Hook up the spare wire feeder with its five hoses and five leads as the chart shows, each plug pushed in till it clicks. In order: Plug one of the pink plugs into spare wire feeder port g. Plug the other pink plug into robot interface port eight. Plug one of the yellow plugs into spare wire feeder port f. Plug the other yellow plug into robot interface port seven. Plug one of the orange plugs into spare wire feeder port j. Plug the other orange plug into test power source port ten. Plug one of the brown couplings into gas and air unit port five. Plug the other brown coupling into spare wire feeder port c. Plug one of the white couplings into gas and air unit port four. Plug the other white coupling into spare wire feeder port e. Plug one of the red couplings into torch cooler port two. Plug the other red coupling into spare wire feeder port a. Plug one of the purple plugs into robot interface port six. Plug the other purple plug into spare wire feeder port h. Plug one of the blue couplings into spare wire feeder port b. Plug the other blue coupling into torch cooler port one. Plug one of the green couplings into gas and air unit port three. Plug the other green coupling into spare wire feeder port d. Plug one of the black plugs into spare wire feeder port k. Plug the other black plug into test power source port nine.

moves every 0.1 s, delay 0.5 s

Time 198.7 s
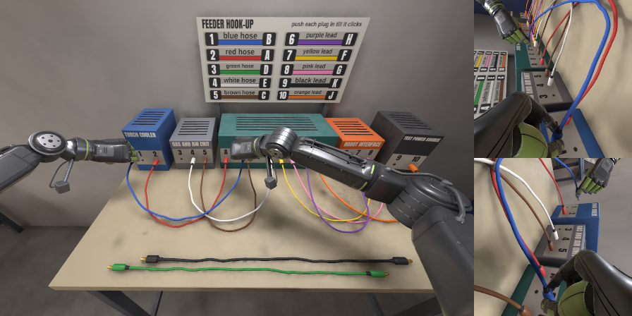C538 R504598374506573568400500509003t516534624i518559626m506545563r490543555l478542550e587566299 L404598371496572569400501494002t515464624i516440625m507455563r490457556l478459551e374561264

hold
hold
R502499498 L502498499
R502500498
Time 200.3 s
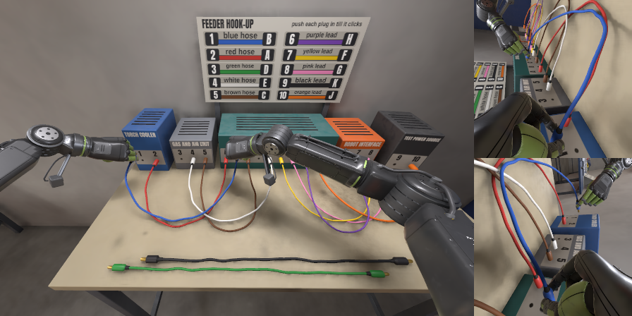C538 R500598375500573568400500501003t516534624i516559626m506545563r490543555l478542550e585566300 L404597372501573568400500501003t515465624i515439625m507455562r490457555l478458550e375561268

R502510501499498500500 L499509501498501500500
R502521504499496500500 L497521503496502500500
R501525506499496500500 L497525505496502500500
R501521507499497500500 L498521507497501500500
R501516508 L499516508498500500500
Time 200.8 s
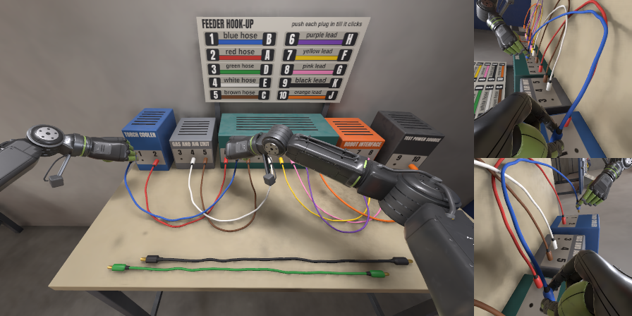C538 R500598375500573568400500501003t516534624i516559626m506545563r490543555l478542550e585566300 L404598372501573568400500501003t514465624i515439625m507455562r490457555l478458550e375561268

R501511508 L500512508
R501505504 L501505504
hold
hold
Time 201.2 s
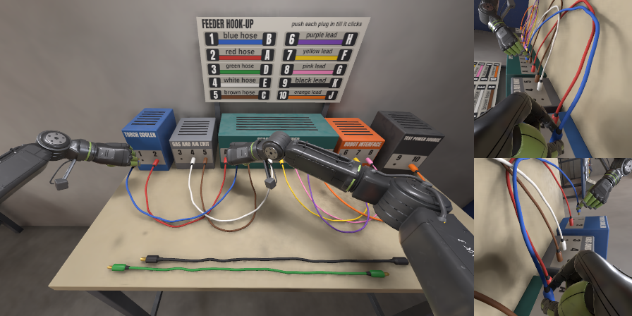C538 R500606377497574567400500496003t516534624i516559626m506545563r490543555l478542550e583569300 L402606373503576564400500504003t514465624i515439625m507455562r490457555l478458550e378564271

hold
R501499499t500514496i503485495
hold
hold
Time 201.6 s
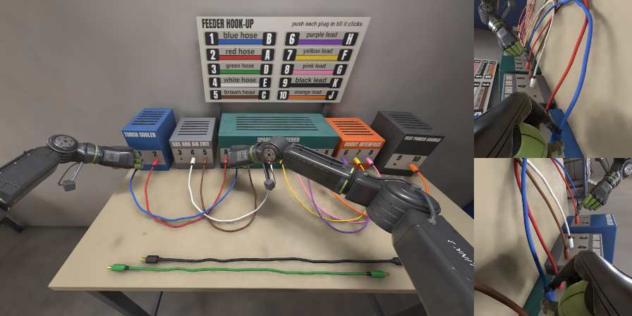C538 R500611380497574567400500495003t516534624i516559626m506545563r490543555l478542550e581572300 L402611376503577563400500504003t514465624i515439625m507455562r490457555l478458550e381567275

hold
hold
hold
hold
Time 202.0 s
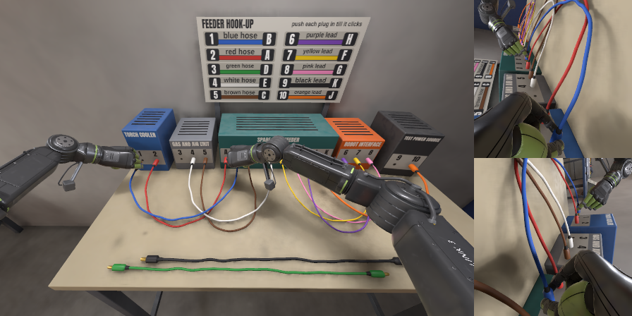C538 R501611380497574567400500495003t515534624i516559626m506545563r490543555l478542550e581572301 L402611376502577563400500503003t514465624i515439625m507455562r490457555l478458550e381566275

R500499501502501500500 L501499501
R500499503504502500500 L500500504502501500500
R500499504503502500500e497498502 L501499505
R500498504 L502499504e505498507
R500498504 L502498504
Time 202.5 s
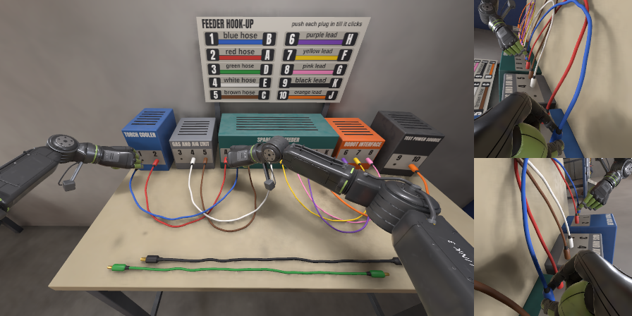C538 R500611380497574567400500495003t515534624i517559626m506545563r490543555l478542550e581572301 L402611376502577563400500503003t514465624i515439625m507455562r490457555l478458550e381566275

R501498504 L501497505
R501499503
Rt501517494i502482493 Lt501487496i503515495
Rt501520493i502479492 Lt501484495i503518493r500500501
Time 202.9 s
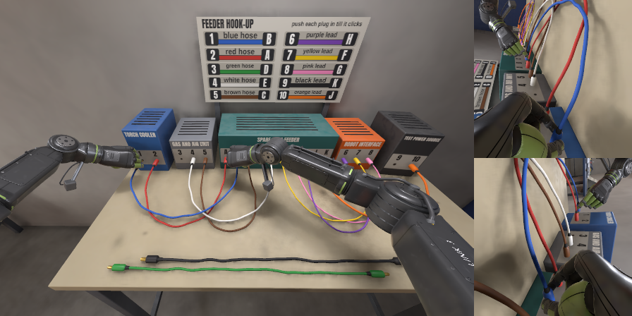C538 R500611381498572570400500497003t515534624i517559626m506545563r490543555l478542550e580572301 L402611378503576565400500504003t514465624i515439625m507455562r490457555l478458550e382567277

Rt501523491i503477490 Lt501481493i503520491
Rt502525490i505474489 Lt502478492i504523490
Rt502528488i505472486 Lt502475490i505524489
Rt502528488i503470485 Lt502473488i505527487
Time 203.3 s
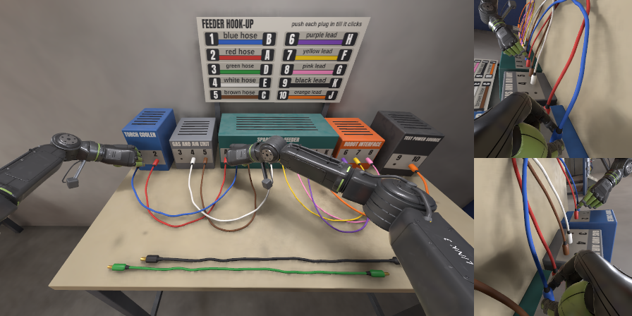C538 R500610383499572570400500498003t516534624i517559626m506545563r490543555l478542550e579571302 L402611380503576565400500504003t515465624i515439625m507455562r490457555l478458550e384566279

hold
R502499500501499500500t503533484i505467482 L500499500502500500500t503469485i506530484
R503499500503498500500t504534484i506466482 L499499500506502500500t503468485i506532484
R504499502504498500500i506466481 L499499501508502500500i506532483
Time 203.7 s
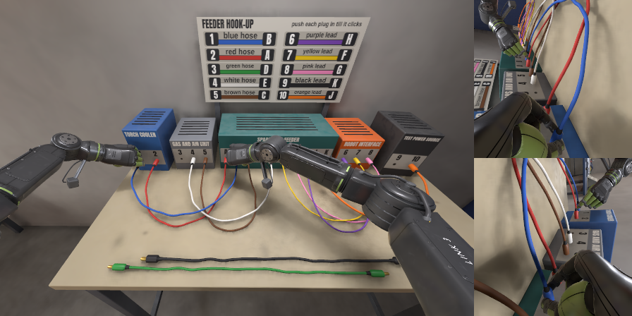C538 R500611384499572570400500498002t516534624i518559626m506545563r490543555l478542550e579571302 L402611380503576565400500504003t515465624i516440625m507455562r490457556l478458550e384566280

R504499505504499500500 L500499504507502500500i506532483
R504499507503499500500 L500499507505501500500
R503498509 L500499509
R503498512 L501498511
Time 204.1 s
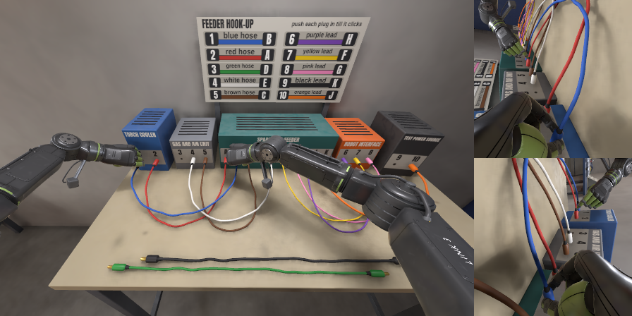C538 R500611384498572570400500497002t516535624i517559626m506545563r490543555l478542550e579571302 L402611380503576565400500504002t515464624i517440625m507455562r490457556l478458550e384566279

R504499514 L501498514
R504500513 L500499513
hold
Lt503468484i506531484
